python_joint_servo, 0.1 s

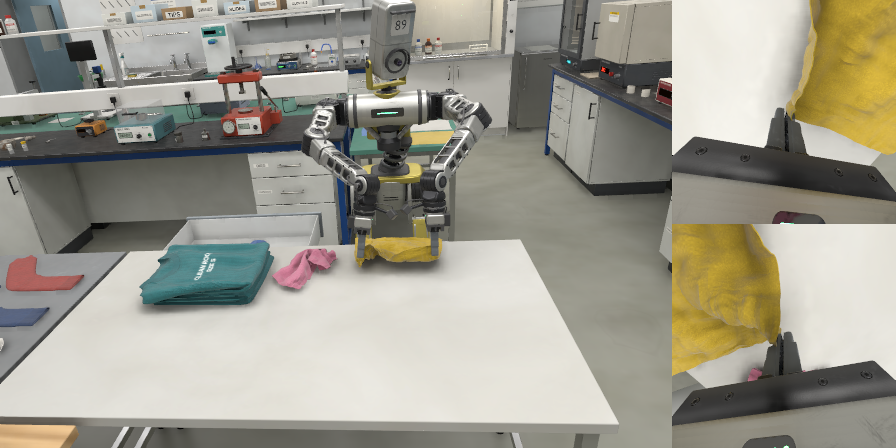R joints 85 7 -105 49 82 -72 -42, 609 -92 866, 21 -14 -97, 98 0 21, 2. L joints 95 13 -126 57 -74 55 132, 609 127 867, 21 0 -98, -98 0 -21, 2. Torso joints 418. Base. Camera 1893 15 1571, -90 -12 -42, -9 99 -8
right.servo_j([1.486, 0.116, -1.837, 0.862, 1.430, -1.253, -0.739])
right.gripper.move(0.002)
left.servo_j([1.662, 0.220, -2.198, 0.998, -1.291, 0.962, 2.303])
left.gripper.move(0.002)
torso.move(0.418)
base.move(0.000, 0.000, 0.000)

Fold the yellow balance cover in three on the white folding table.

right.servo_j([1.477, 0.096, -1.834, 0.812, 1.405, -1.215, -0.752])
right.gripper.move(0.005)
left.servo_j([1.654, 0.208, -2.203, 0.970, -1.320, 0.919, 2.311])
left.gripper.move(0.000)
